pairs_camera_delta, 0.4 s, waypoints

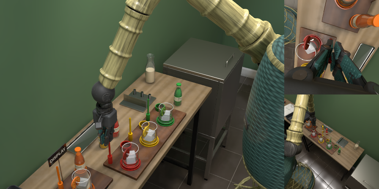R -144 179 1389, -1 82 57, -87 -29 40, 6. Base. Camera 1946, 0 -82 -57

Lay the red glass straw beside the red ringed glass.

position x=-1 y=+21 z=+15 rotation rx=+0.0 ry=+0.4 rz=-0.2 grip=-6 | base forward=+0 left=+0 turn_left=+0.0
